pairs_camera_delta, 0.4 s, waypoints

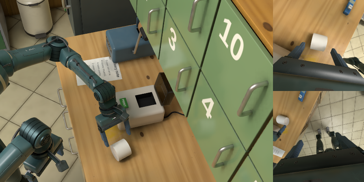R -261 229 1065, -4 60 80, -45 70 -55, 110. L -74 180 1390, 20 84 51, -83 42 -36, 88. Camera 2199, 4 -60 -80

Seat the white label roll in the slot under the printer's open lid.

R: position x=+0 y=+0 z=+0 | L: position x=+7 y=+35 z=+23 rotation rx=+0.1 ry=+0.1 rz=+0.0
